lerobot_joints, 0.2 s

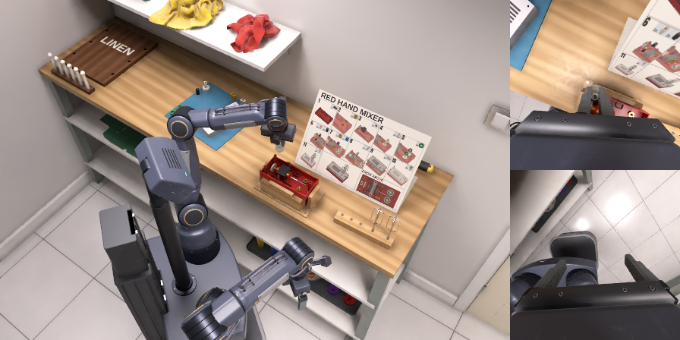R joints -41 -12 -21 108 -23 91 23, 296 -241 67, 0 0 -100, -1 -100 0, 110. L joints 1 7 29 77 -40 101 75, 417 250 171, 17 25 -95, 82 -58 -1, 12. Torso joints 298. Base. Camera 17 -838 1484, 17 60 -79, 95 -30 -2
{"right_j1.pos": -41.1, "right_j2.pos": -12.4, "right_j3.pos": -20.6, "right_j4.pos": 107.6, "right_j5.pos": -22.8, "right_j6.pos": 91.4, "right_j7.pos": 22.5, "right_grip.pos": 100, "left_j1.pos": 1.1, "left_j2.pos": 7.4, "left_j3.pos": 29.3, "left_j4.pos": 77.2, "left_j5.pos": -39.6, "left_j6.pos": 101.5, "left_j7.pos": 74.6, "left_grip.pos": 11, "t1.pos": 297.6, "forward.pos": 0.0, "left.pos": 0.0, "turn_left.pos": 0.0}

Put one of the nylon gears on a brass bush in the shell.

{"right_j1.pos": -41.1, "right_j2.pos": -12.3, "right_j3.pos": -20.7, "right_j4.pos": 107.5, "right_j5.pos": -22.8, "right_j6.pos": 91.4, "right_j7.pos": 22.5, "right_grip.pos": 100, "left_j1.pos": -5.7, "left_j2.pos": 15.2, "left_j3.pos": 31.5, "left_j4.pos": 72.7, "left_j5.pos": -42.4, "left_j6.pos": 103.5, "left_j7.pos": 81.6, "left_grip.pos": 8, "t1.pos": 297.6, "forward.pos": 0.0, "left.pos": 0.0, "turn_left.pos": 0.0}
